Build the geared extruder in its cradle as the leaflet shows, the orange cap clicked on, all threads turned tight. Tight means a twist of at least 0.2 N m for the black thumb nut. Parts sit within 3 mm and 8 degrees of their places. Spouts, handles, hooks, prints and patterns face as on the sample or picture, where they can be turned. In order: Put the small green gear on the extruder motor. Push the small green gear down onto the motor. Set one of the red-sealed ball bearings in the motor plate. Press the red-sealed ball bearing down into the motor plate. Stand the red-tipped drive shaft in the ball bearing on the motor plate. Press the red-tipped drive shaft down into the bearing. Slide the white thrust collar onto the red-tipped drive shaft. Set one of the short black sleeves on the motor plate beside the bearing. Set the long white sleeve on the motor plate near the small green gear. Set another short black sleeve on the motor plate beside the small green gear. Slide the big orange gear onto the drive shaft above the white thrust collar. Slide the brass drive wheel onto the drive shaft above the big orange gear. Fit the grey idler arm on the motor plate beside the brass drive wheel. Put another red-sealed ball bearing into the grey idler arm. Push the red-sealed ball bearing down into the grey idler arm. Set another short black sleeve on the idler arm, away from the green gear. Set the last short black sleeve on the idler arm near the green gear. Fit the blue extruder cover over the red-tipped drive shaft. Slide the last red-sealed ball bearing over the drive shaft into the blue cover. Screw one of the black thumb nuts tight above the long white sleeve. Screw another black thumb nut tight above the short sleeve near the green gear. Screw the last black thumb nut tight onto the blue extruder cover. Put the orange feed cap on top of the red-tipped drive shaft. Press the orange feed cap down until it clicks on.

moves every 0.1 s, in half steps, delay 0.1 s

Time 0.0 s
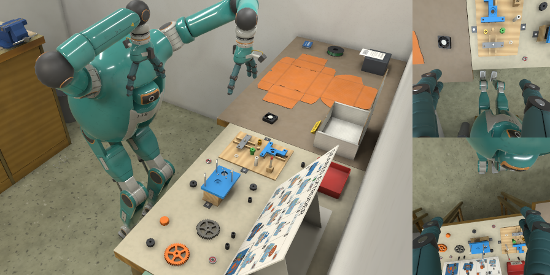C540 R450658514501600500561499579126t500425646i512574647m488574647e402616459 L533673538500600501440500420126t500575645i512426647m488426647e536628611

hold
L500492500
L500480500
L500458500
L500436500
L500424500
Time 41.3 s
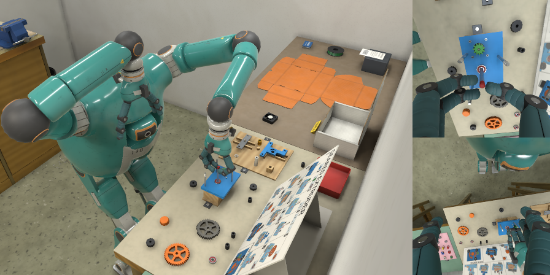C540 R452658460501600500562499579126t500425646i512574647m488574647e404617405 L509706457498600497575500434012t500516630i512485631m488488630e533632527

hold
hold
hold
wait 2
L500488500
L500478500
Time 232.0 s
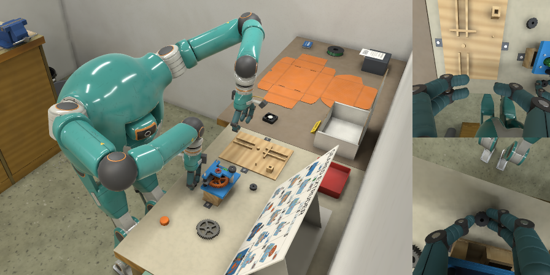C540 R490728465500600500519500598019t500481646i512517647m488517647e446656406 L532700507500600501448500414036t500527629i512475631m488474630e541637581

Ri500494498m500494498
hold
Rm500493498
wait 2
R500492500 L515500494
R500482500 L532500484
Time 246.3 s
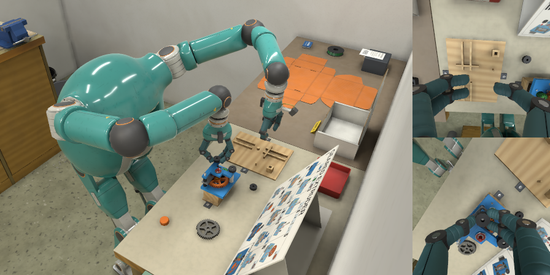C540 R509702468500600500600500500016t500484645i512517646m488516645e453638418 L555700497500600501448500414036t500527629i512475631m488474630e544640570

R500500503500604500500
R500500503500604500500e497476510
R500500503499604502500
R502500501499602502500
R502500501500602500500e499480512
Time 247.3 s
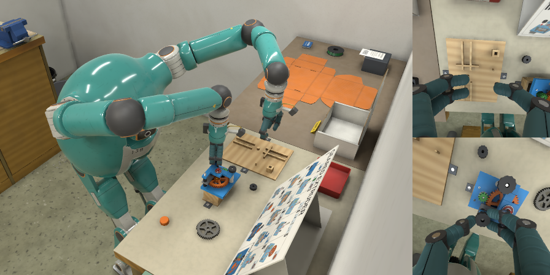C540 R510702469500600500472500404016t500484645i512517646m488516645e452627424 L555699497500600500448500414036t500527629i512475631m488474630e544640570

R501500498500536500500
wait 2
Rt500511496i500491497m500492498
Rt500504499i500497499m500497499
Rt500499500i500501500m500501500
Rt500498500i500502500m500502500
Rt500497500i500503500m500503500
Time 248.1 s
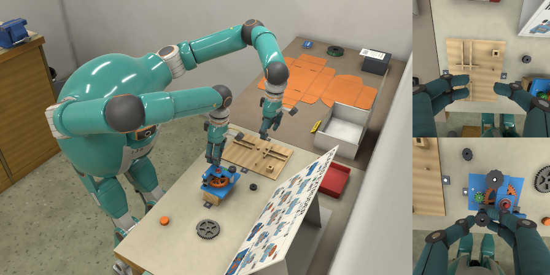C540 R510702469500600500457500410019t500481645i512518646m488517646e452627425 L555700497500600501448500414036t500527629i512475631m488474630e544640570

Ri500503500m500503500
Rm500503500
Rt500498500
Rt500497500i500501500m500502500
Ri500501500
R499500502500496500500m500502500
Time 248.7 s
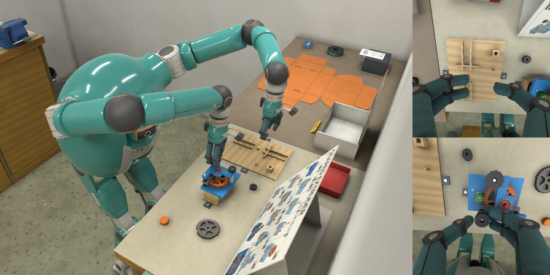C540 R510702468500600500457500409027t500478645i512521646m488521646e452627425 L555700497500600501448500414036t500527629i512475631m488474630e544640570

R499500502500476500500i500501500
R500500500500450500500
R498500499500422500500
R497500500501404498500e503518490
R497500500501394498500
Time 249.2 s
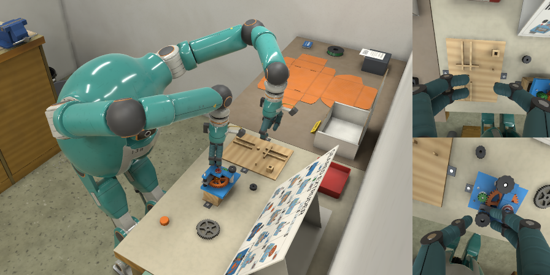C540 R510702469500600500500500400029t500477645i512522646m488523646e452630422 L555700497500600501448500414036t500527629i512475631m488474630e544640570

R498500499500392500500
R498500499500394500500e503520490
R498500499500392500500
R498498499500392500500
R498502499502392501500e503520492
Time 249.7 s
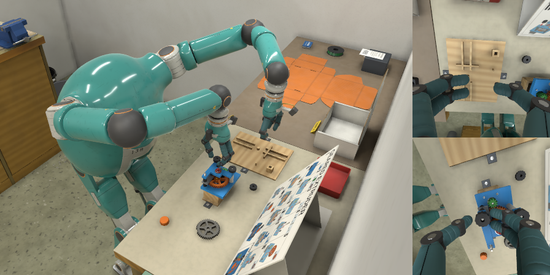C540 R509701468500600500584499446029t500477645i512522646m488523646e453636419 L555699497500600501448500414036t500527629i512475631m488474630e544640570

R500500497502394501500
R501500498501392498500
R501500498501394498500
R501500498500392500500e501512496
R501500498500392500500
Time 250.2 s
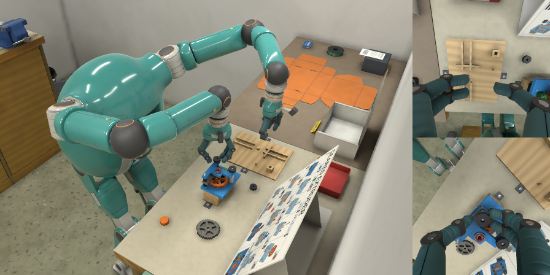C540 R509702468500600500591500541029t500477645i512522646m488523646e454642417 L555700497500600501448500414036t500527629i512475631m488474630e544640570

R501500498500392500500
R501502498500392500500
R501500498500392500500e501514496
R503500500501392498500
R502498501501392498500
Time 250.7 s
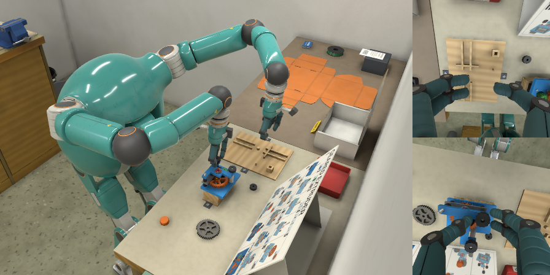C540 R510702467500600500514500599029t500477645i512522646m488523646e455646416 L555700497500600501448500414036t500527629i512475631m488474630e544640570

R502500501500394500500e504512501
R502500501500392500500
R502500501500390500500
R502500501500392500500e503512500
R502500501501394498500
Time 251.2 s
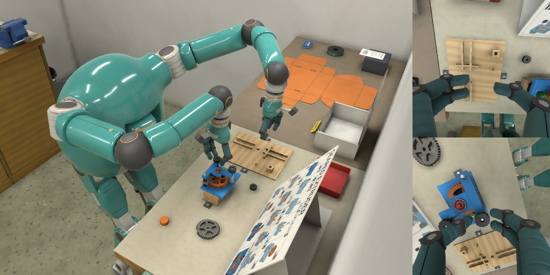C540 R510701468500600500424500565029t500477645i512522646m488523646e456650416 L555700497500600501448500414036t500527629i512475631m488474630e544640570

R500500503501394498500
R500500503500392500500e503506502
R499500502498394499500
R499500502501412498500
R499502502500434500500
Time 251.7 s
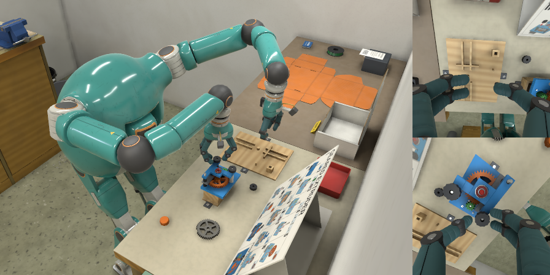C540 R510701468500600500403500474029t500477645i512522646m488523646e456653416 L555699497500600501448500414036t500527629i512475631m488474630e544640570

R500500500500464500500
R500500500500488500500
R500500500
hold
Rt500504500i500497500m500497500
R500498500t500511500i500489500m500489500
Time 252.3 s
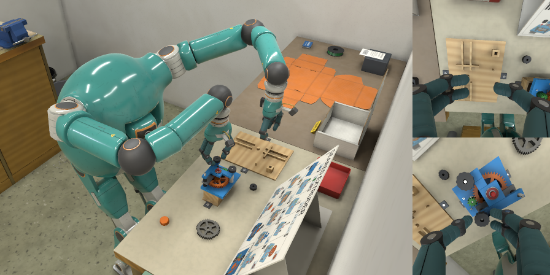C540 R510702468500600500412500453028t500477645i512522646m488522646e457654416 L555700497500600501448500414036t500527629i512475631m488474630e544640570

Rm500490501
R502498501t500501500i500501500m500501500
R500500500498504499500t500505497i500498498m500499498
R500500500498524499500t500512494i500492496m500493496
R501500498500550500500t500515493i500488496m500489496e500488503
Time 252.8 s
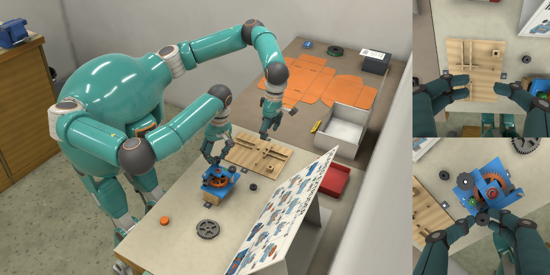C540 R510701468501600499409500460018t500483645i512518646m488517646e457653417 L555700497500600501448500414036t500527629i512475631m488474630e544640570

R501500498500580500500i500489496m500491497
R500498497500600500500t500515494i500488496m500489497
R500498497500608500500i500488496
R500498497500610500500e496484499
R498498499500610500500
